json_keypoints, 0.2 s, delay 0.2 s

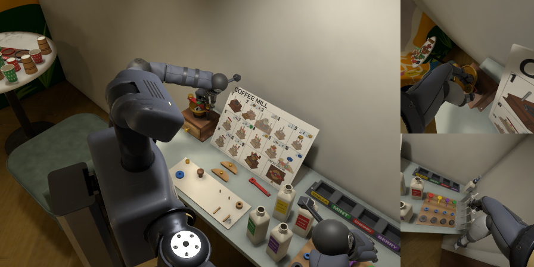R 441 -329 1139, 0 0 -100, 100 0 0, 96, tips 15 -12 123, 21 106 124, 4 106 125, -13 107 122, -28 104 102. L 481 527 968, 1 0 -100, 11 -99 0, 27, tips 15 -26 125, 23 -68 126, 6 -68 125, -10 -40 66, -21 -39 60. Base. Camera -23 -544 1939, 28 66 -70, 91 -41 -1
{"right": {"points": [440.9, -329.3, 1259.4, 382.8, -329.3, 1139.4, 498.8, -329.3, 1139.3], "thumb": [14.9, -12.0, 123.1], "index": [21.1, 105.6, 124.2], "middle": [3.9, 106.3, 125.3], "ring": [-12.5, 106.7, 121.6], "little": [-28.1, 104.4, 102.2]}, "left": {"points": [479.9, 527.3, 1088.4, 484.1, 503.7, 968.5, 478.9, 550.9, 968.4], "thumb": [14.6, -25.7, 124.7], "index": [23.4, -68.4, 125.6], "middle": [6.1, -67.9, 125.3], "ring": [-9.7, -40.2, 65.9], "little": [-21.1, -39.3, 59.6]}, "base": [0.0, 0.0, 0.000]}

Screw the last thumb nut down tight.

{"right": {"points": [440.6, -329.2, 1259.9, 382.5, -329.1, 1139.9, 498.5, -329.2, 1139.8]}, "left": {"points": [480.3, 526.9, 1089.2, 487.8, 504.0, 969.3, 473.4, 549.1, 969.1], "thumb": [14.8, -26.0, 124.2], "index": [23.8, -67.9, 125.5], "middle": [6.1, -68.7, 125.3], "ring": [-9.8, -39.9, 65.6], "little": [-20.9, -39.3, 58.8]}}
